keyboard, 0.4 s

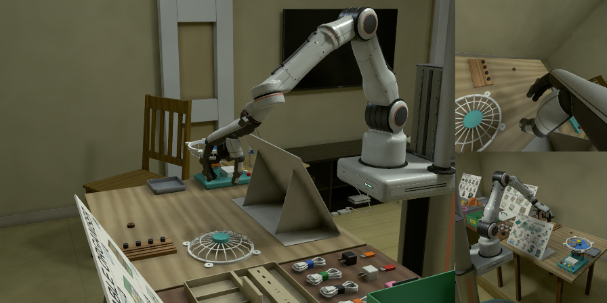R -21 451 1391, -2 100 2, -86 -2 51, 62, tips 21 25 177, 34 108 178, 9 108 178, -14 57 94, -30 55 84. Base. Camera 631, 0 26 97, 100 1 0

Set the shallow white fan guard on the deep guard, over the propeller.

> d8 f60 s74 q6 x1
